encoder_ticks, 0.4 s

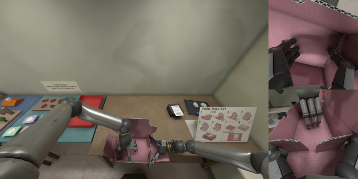R joints 31 54 -90 91 -9 32 114, 350 -94 31, 6 93 -37, 100 -6 2, 126, tips 0 -100 127, 23 99 131, 0 97 132, -23 97 133. L joints 72 15 -120 104 -59 -26 98, 347 47 19, 2 -1 -100, -18 98 -1, 82, tips 0 51 144, 23 -54 146, 0 -48 146, -23 -48 146. Torso joints 867. Base. Head 0 41. Camera 136 -3 801, 75 0 -66, 0 -100 0
2402,2664,1023,3087,1942,2407,3345,126,0,-100,127,23,99,131,0,97,132,-23,97,133,2872,2216,684,3233,1373,1758,3158,82,0,51,144,23,-54,146,0,-48,146,-23,-48,146,867,0,0,2048,2048,2519

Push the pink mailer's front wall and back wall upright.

2403,2669,1027,3091,1940,2402,3351,126,0,-97,129,23,97,133,0,95,133,-23,95,133,2860,2214,676,3218,1386,1751,3146,81,0,49,144,23,-53,146,0,-49,146,-23,-49,147,866,0,0,2048,2048,2520
